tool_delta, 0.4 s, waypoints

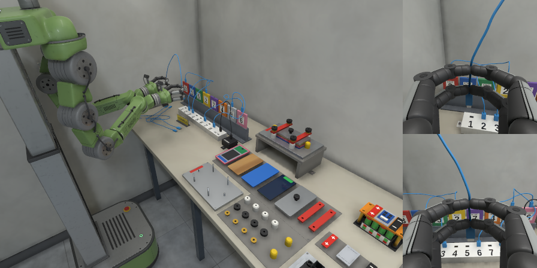R -125 503 1237, 83 -5 55, 55 0 -84, 0, tips 19 -7 131, 18 6 132, -18 7 132, -18 -7 132. L -230 505 1393, 74 -12 67, 67 1 -74, 0, tips 18 7 131, 18 -6 131, -18 -8 131, -18 7 131. Base. Camera 1557, -3 54 84, 100 5 0

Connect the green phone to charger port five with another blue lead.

R439491584500500500500t500509494i500486490m500485491r500515491 L484540619496504499500t500493496i500513492m500514491r500486491 B500500500
